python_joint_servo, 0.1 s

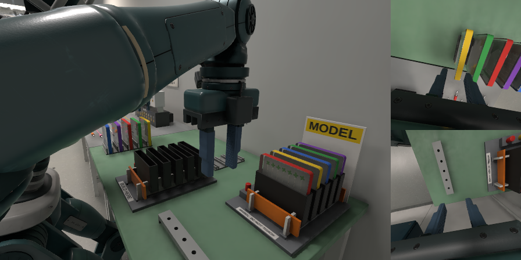R joints 93 105 -71 129 -77 108 -65, 251 -427 213, 0 0 -100, 100 1 0, 40. L joints 114 72 -105 119 -80 93 -44, 378 311 179, 0 -1 -100, -100 1 0, 35. Torso joints 348. Base. Camera 54 -651 358, 53 80 -28, 84 -55 1
right.servo_j([1.627, 1.839, -1.236, 2.254, -1.335, 1.876, -1.128])
right.gripper.move(0.040)
left.servo_j([1.985, 1.251, -1.825, 2.079, -1.389, 1.623, -0.763])
left.gripper.move(0.035)
torso.move(0.348)
base.move(0.000, 0.000, 0.000)

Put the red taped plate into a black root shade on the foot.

right.servo_j([1.629, 1.848, -1.235, 2.259, -1.333, 1.876, -1.133])
left.servo_j([1.988, 1.254, -1.823, 2.089, -1.389, 1.626, -0.755])
base.move(-0.006, -0.001, 0.000)
